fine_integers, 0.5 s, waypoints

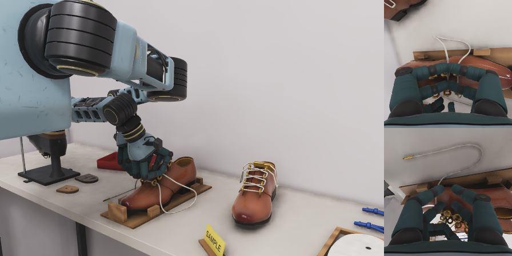R 427 47 88, -1 -28 -96, 99 -15 4, 12, tips 19 -14 131, 19 14 131, -19 14 131, -19 -14 131. L 407 -63 95, 41 -20 -89, -90 8 -43, 0, tips 19 5 108, 19 -6 109, -19 -5 108, -19 5 108. Base. Camera -231 -683 396, 77 61 -18, 62 -79 -2
42679,4736,8808,22205,18933,-2818,1223,1858,-1423,13070,1857,1420,13113,-1857,1424,13114,-1857,-1425,13114,40676,-6342,9515,-19118,21654,-6482,0,1858,477,10843,1857,-564,10857,-1857,-545,10785,-1857,543,10790,0,0,0

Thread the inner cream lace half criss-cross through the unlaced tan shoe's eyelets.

42669,4702,8821,22202,18934,-2819,1238,1858,-1379,13135,1857,1415,13118,-1857,1415,13118,-1857,-1415,13118,40671,-6398,9502,-19118,21654,-6486,0,1858,-175,10342,1857,532,9958,-1857,447,10018,-1857,-455,10017,1,2,-4
